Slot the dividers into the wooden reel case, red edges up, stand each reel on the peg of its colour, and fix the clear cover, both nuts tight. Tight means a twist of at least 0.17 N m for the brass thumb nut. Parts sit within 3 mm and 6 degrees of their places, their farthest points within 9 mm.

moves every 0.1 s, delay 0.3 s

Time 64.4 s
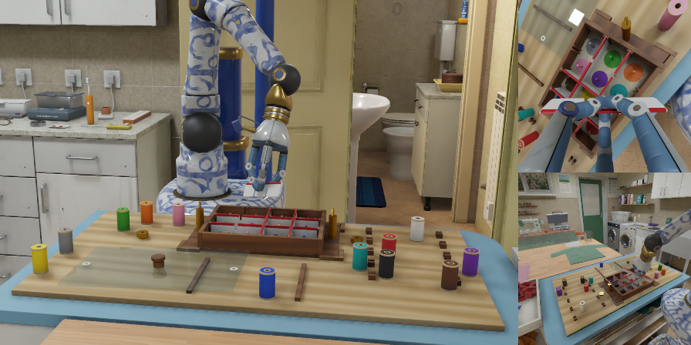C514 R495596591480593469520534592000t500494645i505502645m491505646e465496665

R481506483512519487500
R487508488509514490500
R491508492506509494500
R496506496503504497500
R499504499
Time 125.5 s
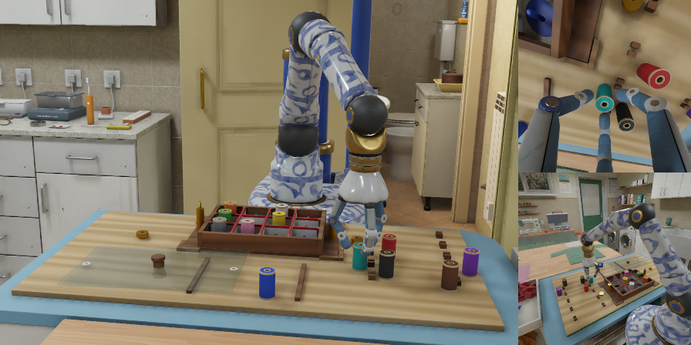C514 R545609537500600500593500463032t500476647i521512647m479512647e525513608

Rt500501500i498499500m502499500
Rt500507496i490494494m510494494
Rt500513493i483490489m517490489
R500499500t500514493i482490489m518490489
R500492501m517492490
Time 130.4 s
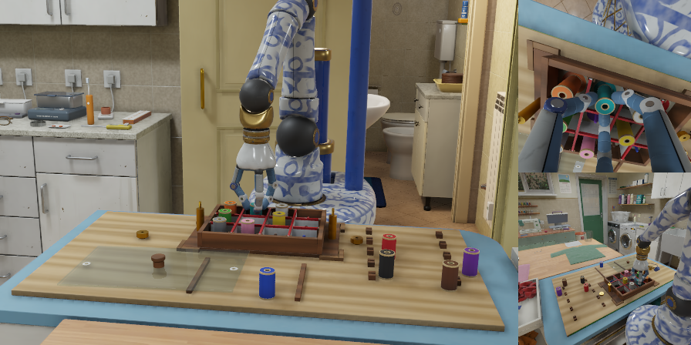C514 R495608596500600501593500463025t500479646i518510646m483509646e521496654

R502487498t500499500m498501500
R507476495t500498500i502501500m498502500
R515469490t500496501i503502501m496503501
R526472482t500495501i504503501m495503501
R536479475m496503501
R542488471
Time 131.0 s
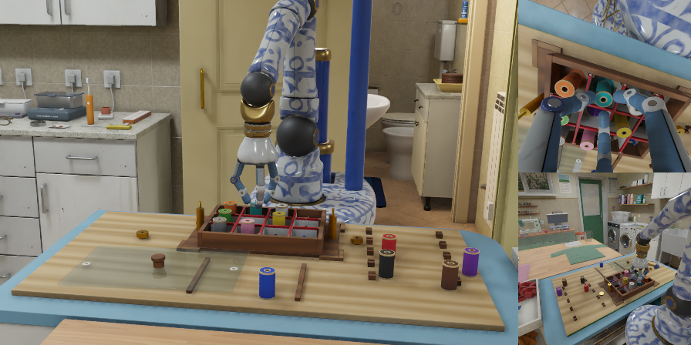C514 R496603595500600501593500463030t500477646i520511646m480511646e523496657

R544495470t500499500
R544499469t500499500i501501500
R545500469
R545501469499500499500
R545501469
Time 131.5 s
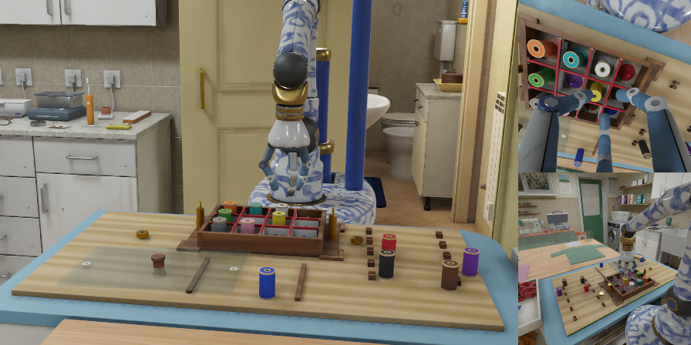C514 R517593581499600501593501463040t500472647i524514647m475514647e523496652

R545502469
R545503469
R545506469
R543508470
R539511473
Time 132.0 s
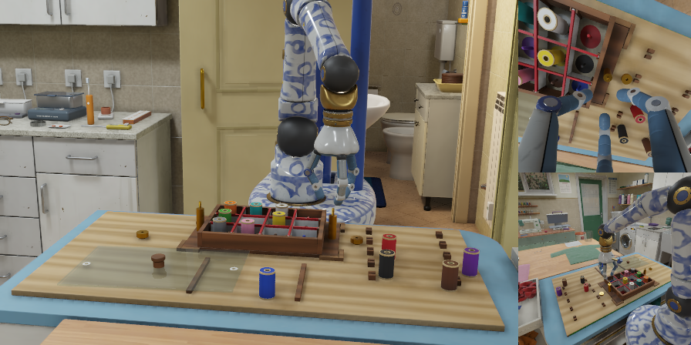C514 R538593566499600501593501462041t500471647i525515647m475514647e523498639

R532514477
R521515485
R511514491
R504509497
R501505499
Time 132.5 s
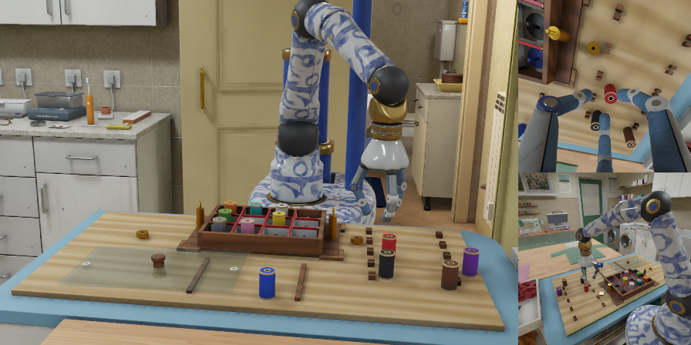C514 R559598552499600501593501463041t500471647i525515647m475514647e528506620

R499502500
hold
hold
hold
hold
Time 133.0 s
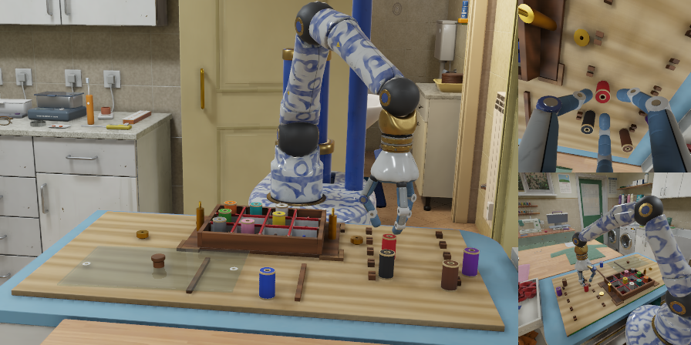C514 R562602549500600500593500463041t500471647i525515647m475514647e529508616

R499505498
R498511497
R498515498
R499515499t500503500i497498500m502499500
R500512500t500509500i492495500m507496500
R500507500t500508500i494496500m506497500
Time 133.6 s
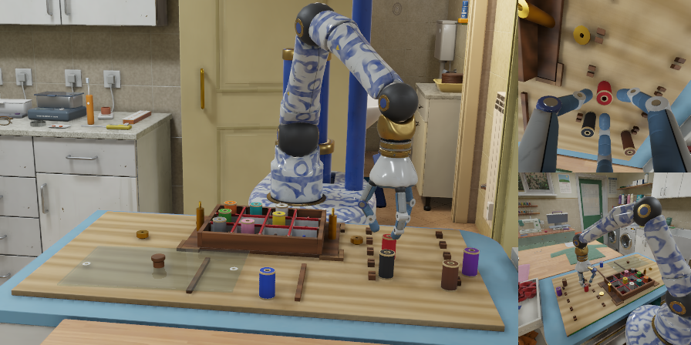C514 R561606549500600500593500463041t500471647i525515647m475514647e529509614

Rt500505498i493496497m507496497
Rt500502500i498499500m502499500
Rt500504500i496498500m503498500
Rt500503499i496498499m503498499
Rt500509496i488493494m512493494
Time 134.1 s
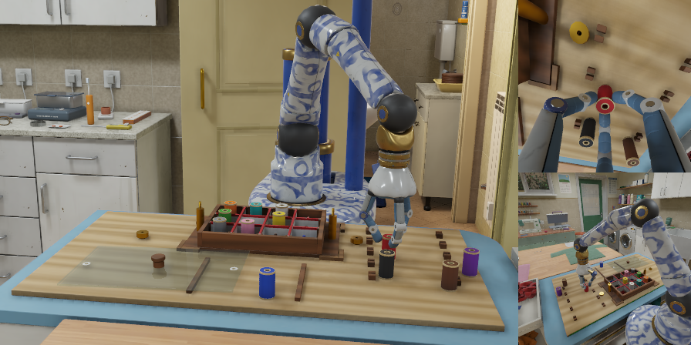C514 R561609549500600500593500463026t500479646i518510646m482511646e529510613

Rt500514492i481489488m518489489
R500498500m518490489
R500493500i482489489m518491490
R499484501
R495471506
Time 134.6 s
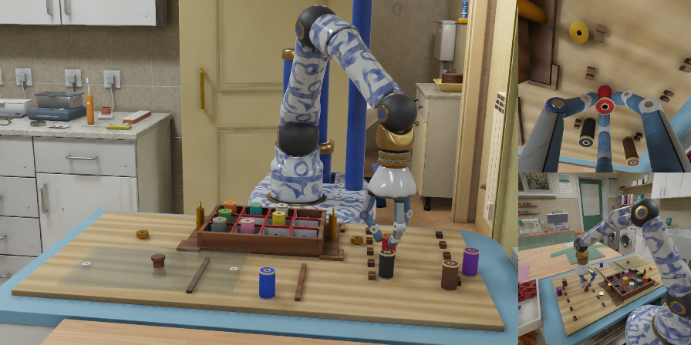C514 R561609548500600500593500463021t500482645i516510646m483509645e529510613

R490460512m517492491
R481459521
R473465530500500500500
R467475537
R463485541
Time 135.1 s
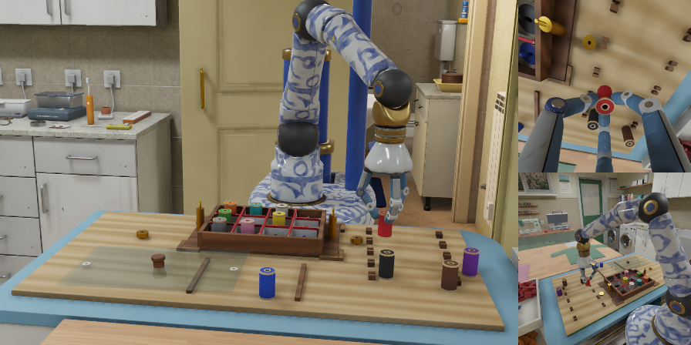C514 R558596552500600500593500463021t500482645i516510646m483509645e528506620

R462493543
R461498544
R461502544
R463507542
R469516535
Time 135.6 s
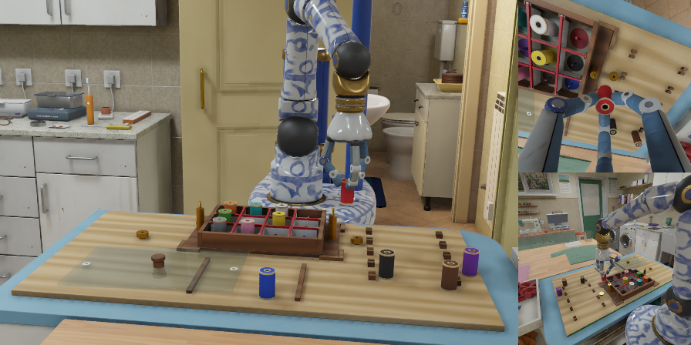C514 R541586572501600499593499463021t500482645i516510646m483509645e525497645

R477525526
R487527515
R494522507500500501500
R498514503
R499507501
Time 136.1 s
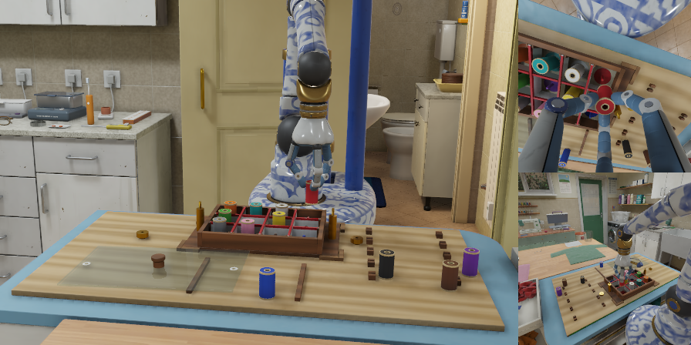C514 R525594590501600500593499463021t500482645i516510646m483509645e526496663

Rt500512494m518493491
hold
R500500500
hold
hold
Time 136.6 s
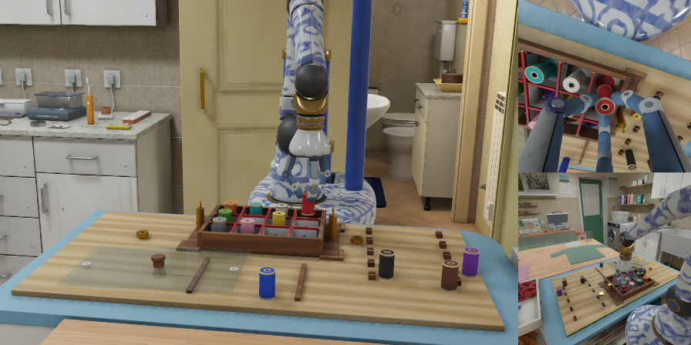C514 R524600591500600499593500463021t500482645i516510646m484509645e526496661

hold
R500503500501500499500
R500506501
R499508501501500499500
R500509501
R500513500
R500515500
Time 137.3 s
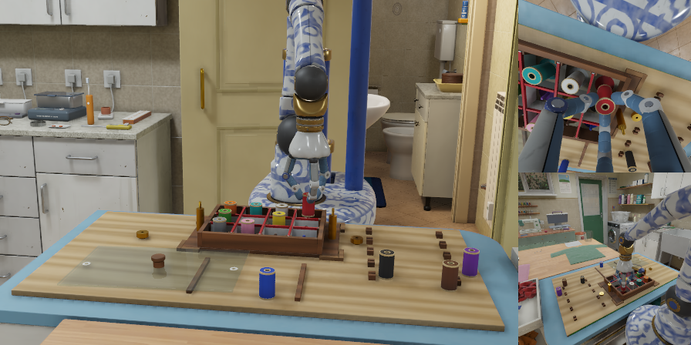C514 R524601591501600500593499463021t500482645i517509646m484510645e526496660

R500512500
R500507500
hold
hold
hold
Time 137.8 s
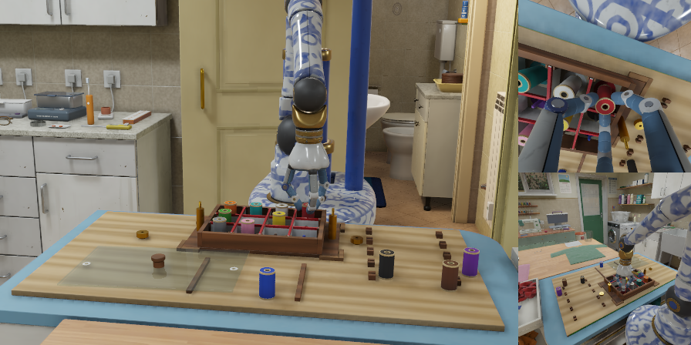C514 R524607591501600501593499463021t500482645i517509646m484510645e525496656

R500500500t500506497i490494495m509496496
R500501500t500500499i499500500m501500500
Rt500499500i501500500m499500500
Rt500499500i501501500m499501500
Rt500498500i501501500m498501500
R500499500t500498500i502501500m498501500
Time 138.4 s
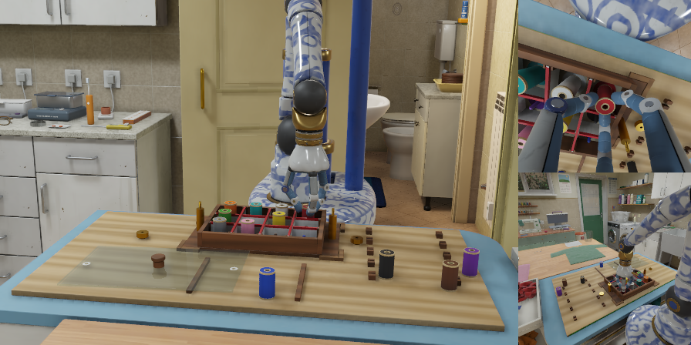C514 R524608591501600501593499463023t500481645i517510646m483510645e524496655

R500494500t500498500m498501500
R501487498t500498500i503502500m498502500
R504478491t500495501i505503500m496503501
R509472482t500495501m496503501
R515475470t500495501m496502501
R520483459
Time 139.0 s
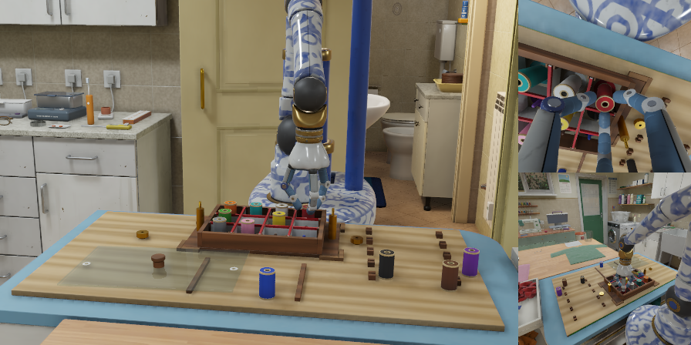C514 R525606591501600501593499463030t500477645i520512646m480511645e525496657

R523492453
R524498452
R525500452
R525501451
R524502451
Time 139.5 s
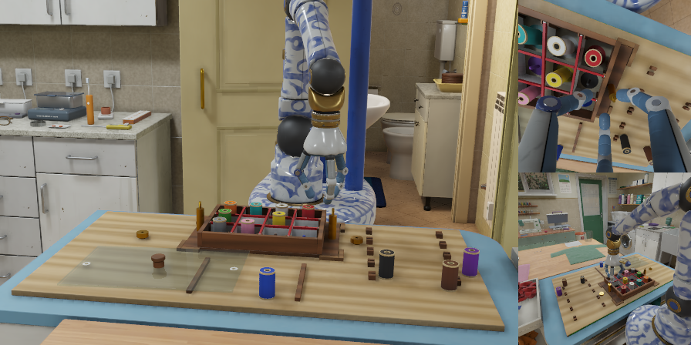C514 R534595572501600502593500463040t500472646i525514646m476514646e523498641

R524502451
R524504451
R524506452498500500500
R521509458
R517511465
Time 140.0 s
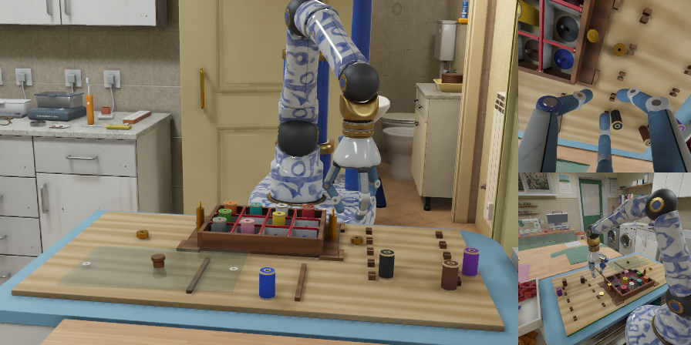C514 R546595546501600502593500463041t500471646i525514646m476514646e525507616

R511512476
R507511485
R503508494
R501505498
hold
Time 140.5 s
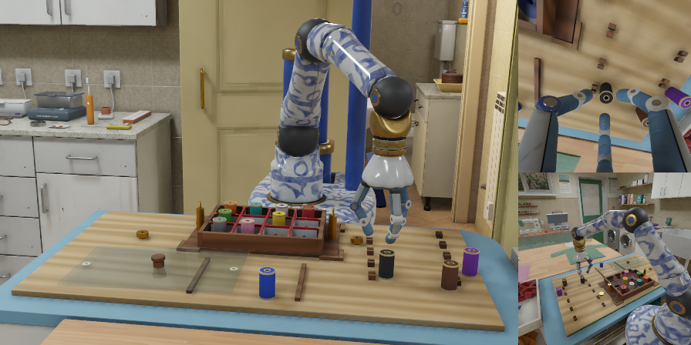C514 R555600529500600501593500463041t500471646i525514646m476514646e529517603

hold
hold
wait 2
R500505500
R500511500
R500515500
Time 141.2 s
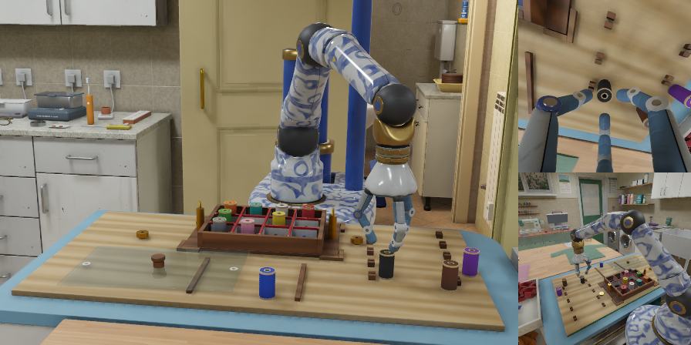C514 R556602527500600500593500463041t500471646i525514646m476514646e529519601

R500514500t500502500i498499500m502499500
R500510500t500508500i493496500m507496500
R500506500t500511500i490495500m510494500
Rt500502500i499499500m502499500
Rt500506498i492495497m509495497
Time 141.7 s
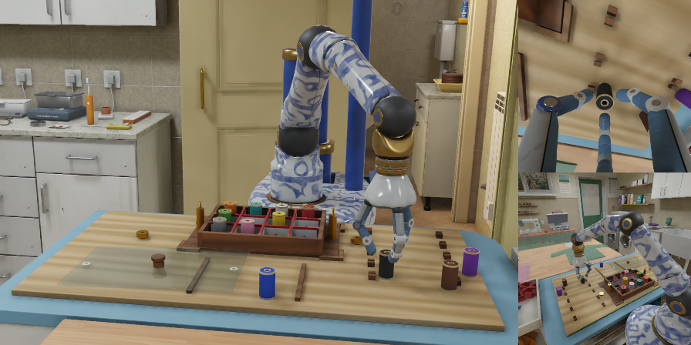C514 R556609527500600500593500463036t500474646i523513646m477513647e530520600

R500500500t500504499i495497498m505497498
Rt500510496i487493494m513493494
Rt500515493i481490490m519489489
Rt500516492i480489489m520488488
R500499500t500515493
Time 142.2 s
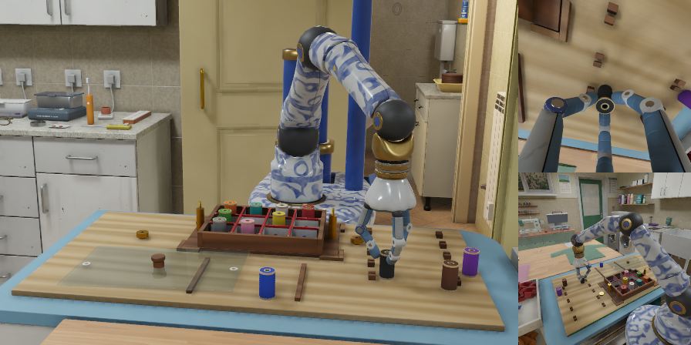C514 R556609527500600500593500463023t500480646i517510646m483510646e530521600

R500493501
R499486503
R494476508
R488469516
R481469527
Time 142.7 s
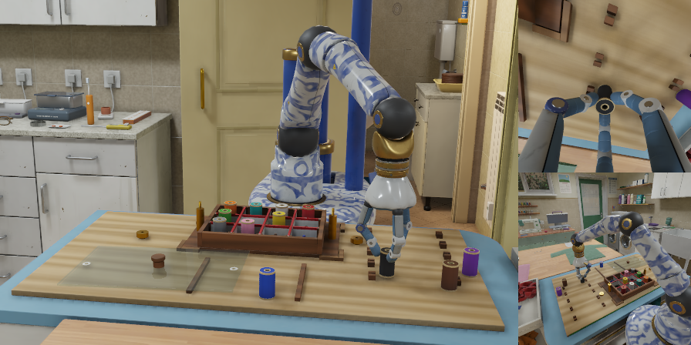C514 R556608527500600500593500463021t500481646i516509645m484510646e530520600

R475475536
R471483542
R469490544
R469496545501500501500
R468500545
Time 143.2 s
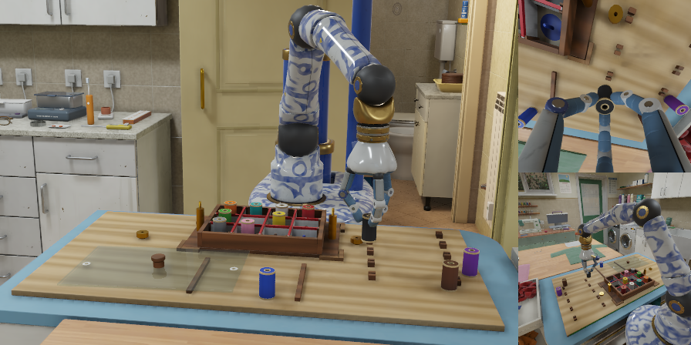C514 R545593542501600499593499463021t500481646i516509645m484510646e524507617

R469502545
R469504544i481491490
R472508540
R476511533
R484512522
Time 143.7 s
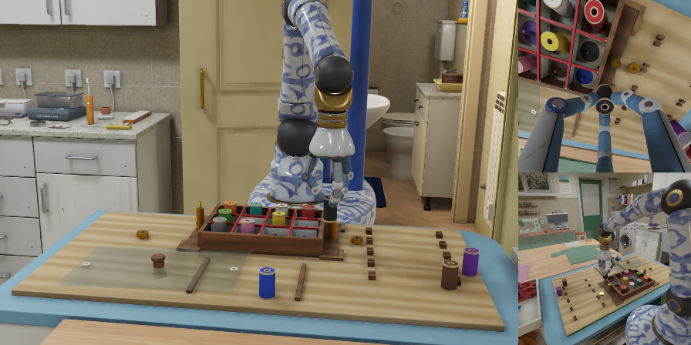C514 R529593566500600499593499463021t500481646i516509645m484510646e522498640

R491511513
R496508506
R498504501
R500502500
hold
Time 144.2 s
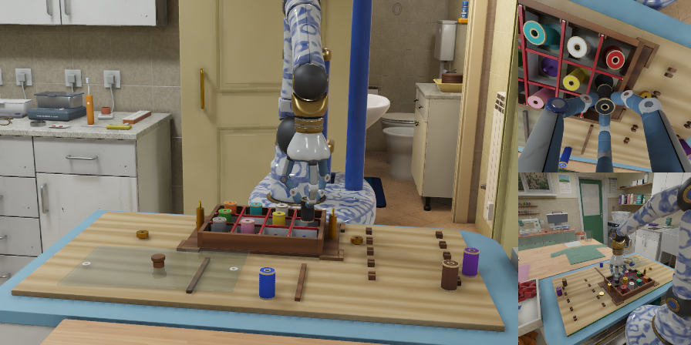C514 R522599576500600500593500463021t500481646i516509646m484510646e523497647

hold
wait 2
R500502501499500500500
R499505502498500500500
R499508502498500500500
R500510501
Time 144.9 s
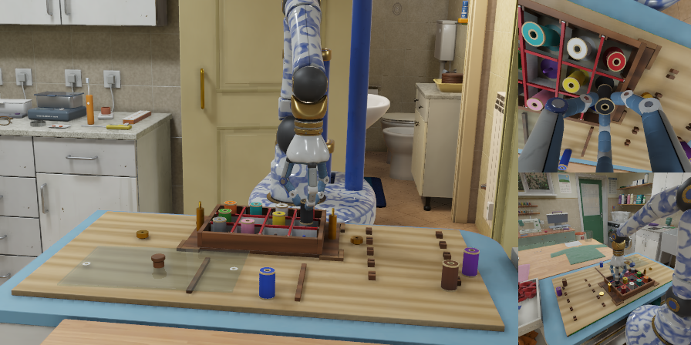C514 R522599576500600500593500463021t500481646i516509646m484510646e522497647

R500513500
R500514500
R500511500
R500507500
hold
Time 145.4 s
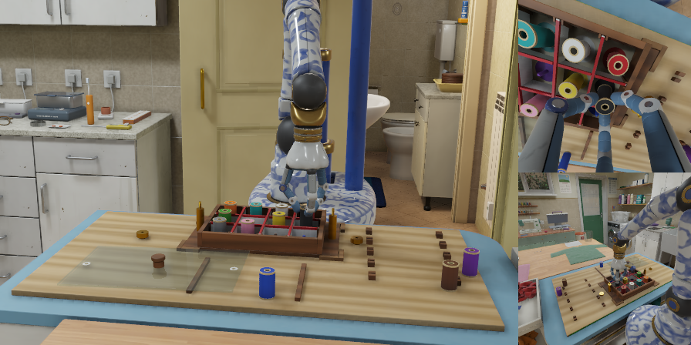C514 R522604577500600498593499463021t500482646i516509646m484510646e522497646

hold
hold
R500500500t500507497i490496496m511494495
R500501500t500499500i499500500m501500500
Ri501500500m499500500
Rt500499500i501501500m499501500
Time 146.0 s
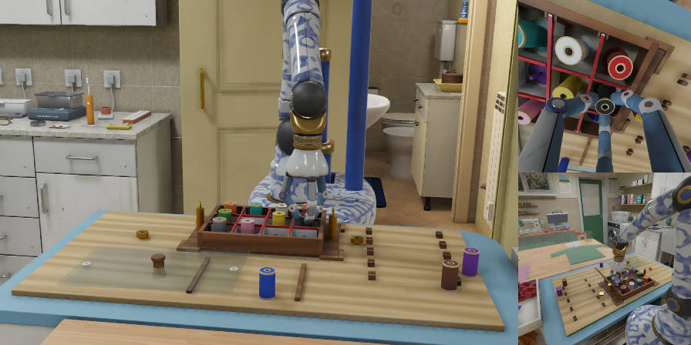C514 R522608577500600498593499463022t500481646i516509646m483510646e522497644

Rt500498500i502501500m499501500
R500499500t500497500i502501500m498501500
R500493500t500497500i503502500m497501500
R500486499t500499500i501501500
R498479494t500495500i504503500m495503500
R495476486500501500500i504502500
R491482471500503500500i504502500
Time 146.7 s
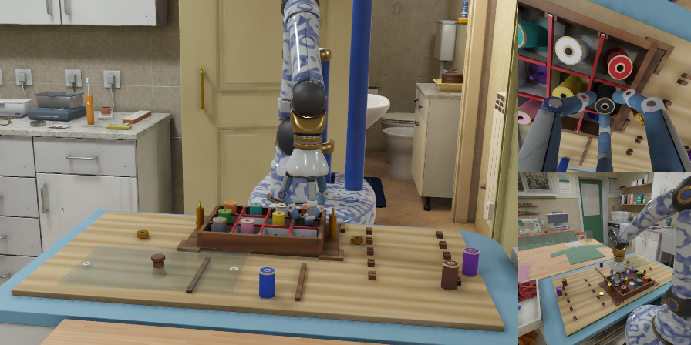C514 R522606577500600498593499463030t500477646i520511646m480511647e522497645

R487490457501504500500
R484496449501504500500t500499500
R483499447500504500500t500499501
R483500446499505500500
R484501445499505500500
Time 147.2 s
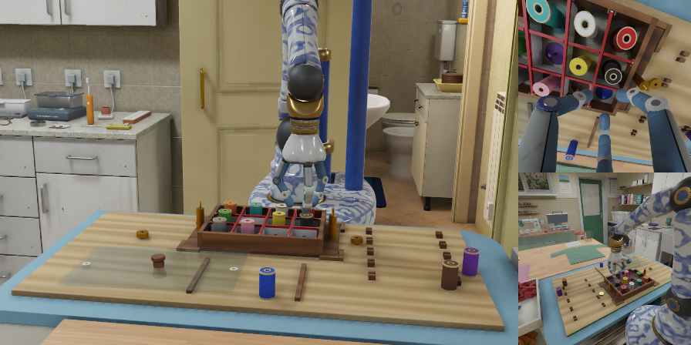C514 R518597566500600499592499460040t500472646i524514646m475514647e520498639

R484501445500505500500
R483502446500504500500
R483503445499504500500
R483504446499505500500
R485505451499505500500
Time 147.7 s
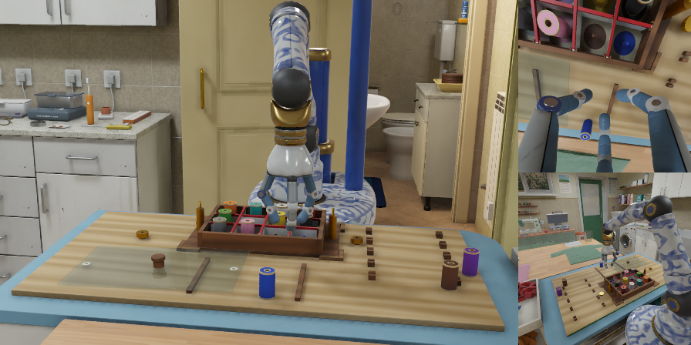C514 R509597538500600500588500452041t500471647i524514646m475514647e514509615

R487507457499504500500
R491509469
R494509481499501500500
R497506491
R499503496
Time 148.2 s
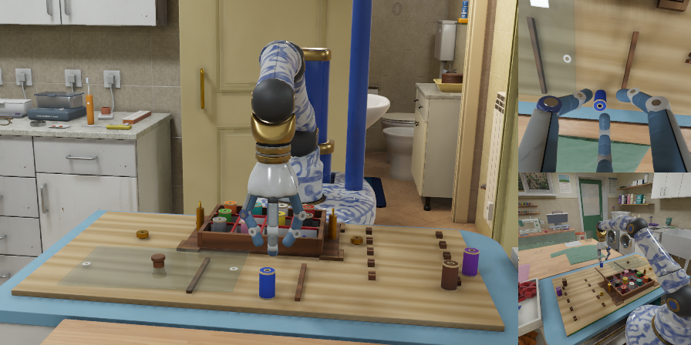C514 R501600510500600501584500445041t500471647i524514646m475514647e510534589

hold
hold
R500500500
hold
hold
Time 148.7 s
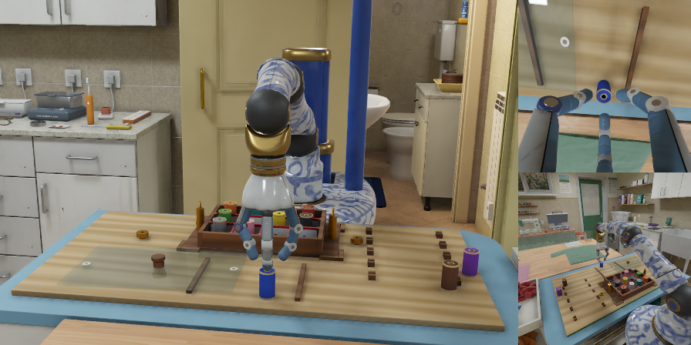C514 R499602507500600500583500445041t500471647i524514646m475514647e509538587

hold
R500505499
R499511499
R499515499
R499514500500501501500t500504500i498499501m502499500
R500511500t500509500i494496501m507496500
R500506500500500500500t500512500i490494500m510494500
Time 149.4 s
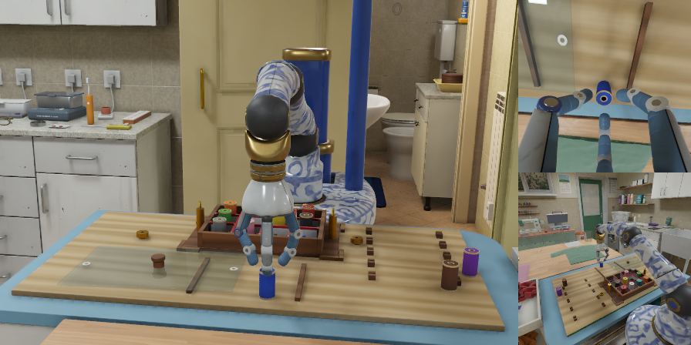C514 R499606506500600500583500445041t500471647i524514646m475514647e509539587

Rt500504499i496498499m504498499
Rt500509496i489494495m511494495
Rt500514493i482490490m517490490
Rt500517492i479488488m520488489
R500500500t500515493m519489490
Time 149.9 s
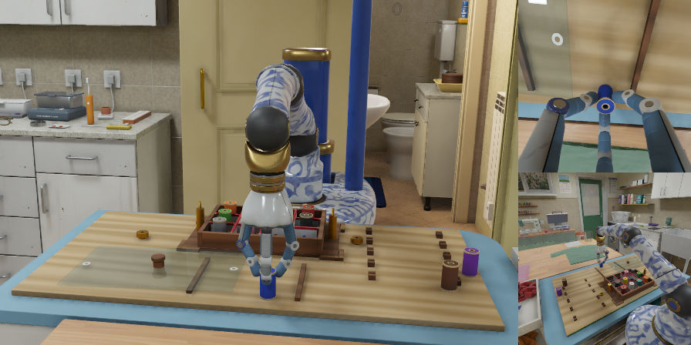C514 R499609506500600500583500444024t500481646i518510646m482510646e509539586

hold
R500499500m518490490
R500494501
R501487503
R504477511500501500500
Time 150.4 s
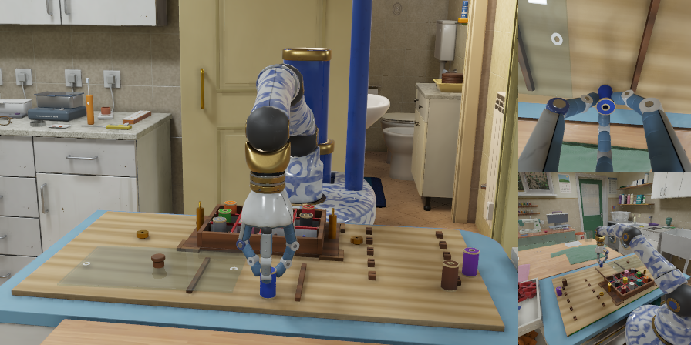C514 R499609506500600500583500444021t500482646i517510646m484509645e509540586

R508470520500502500500
R512472533500503500500
R515479542500504500500
R517486548501504500500
R519491550501504500500
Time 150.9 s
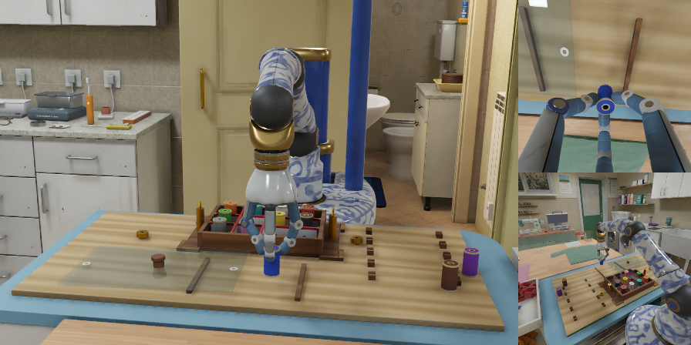C514 R501599512500600500582500443021t500482646i517510646m484509645e510532591

R519496551501504500500i481488489m519491490
R519498551501505500500
R518500551501505500500
R518501550501504499500
R517503544501504499500
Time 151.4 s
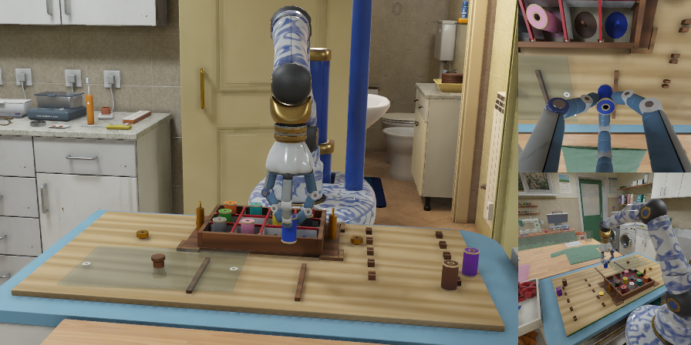C514 R511594537499600499577500437021t500482646i517510646m484509645e515510613

R514506536501503500500
R509509525501502500500
R505510515
R502508506
R501505501
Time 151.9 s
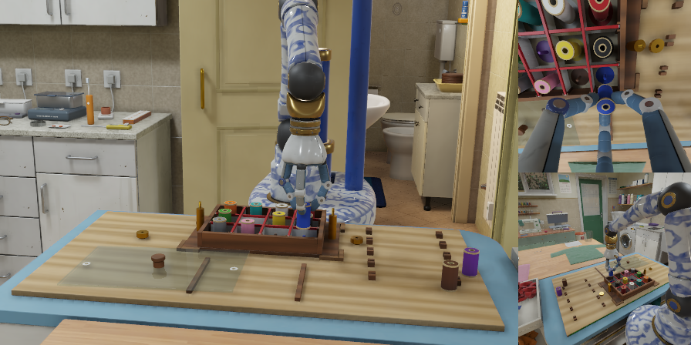C514 R519597560500600499572500431021t500482646i518509646m484509645e520500634

hold
R500500500
hold
hold
hold
R499503500499500500500
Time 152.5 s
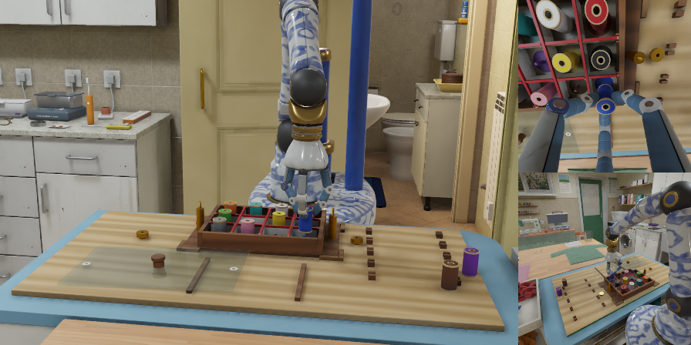C514 R520599562500600500572500431021t500482646i518509646m484509645e520500634

R498506501
R498508501499500499500
R499510500
R500513500
R500515500
R500512501
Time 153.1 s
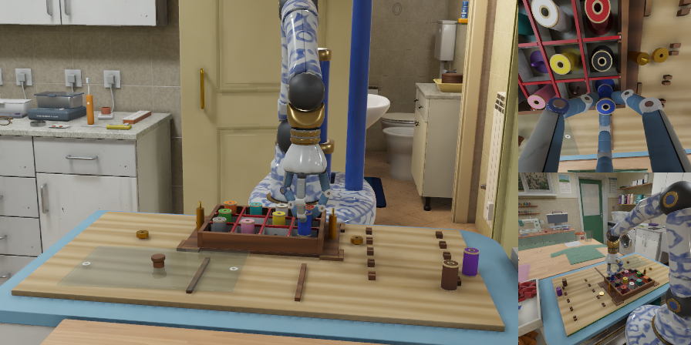C514 R519603562501600498572498431021t500482646i518509646m484509645e520500634

R500506500
R500502500
hold
hold
hold
